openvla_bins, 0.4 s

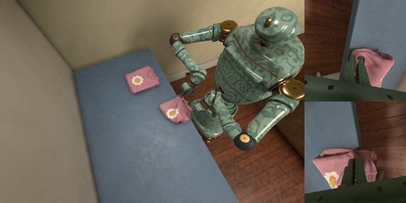R 217 -46 1048, -38 57 73, 82 -15 55, 4. L 273 96 995, -49 58 64, -78 4 -63, 5. Base. Camera 971, -2 -46 -89

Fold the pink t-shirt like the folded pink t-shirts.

129 130 136 124 126 136 14 128 128 128 128 128 128 0 128 128 128
